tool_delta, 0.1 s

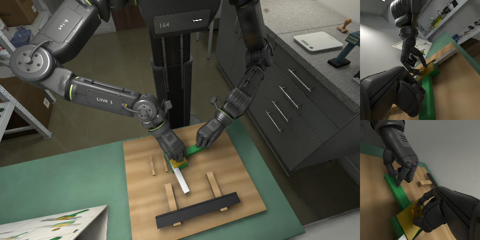R -24 562 290, 0 100 0, 74 0 -67, 15, tips 9 24 104, 19 56 105, 0 49 103, -8 34 49, -18 34 44. L 57 573 329, -27 93 -24, 70 36 61, 0, tips 18 -37 67, 14 -43 105, 5 -36 62, -9 -34 56, -19 -33 51. Base. Camera 613, -2 79 61, 100 2 0

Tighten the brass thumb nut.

R500502500500500509485t509538479i498475489m505486492r500500500l500500499 L501505511498500500500t500500500i500498500m501500500r500500500l501500501 B500500500
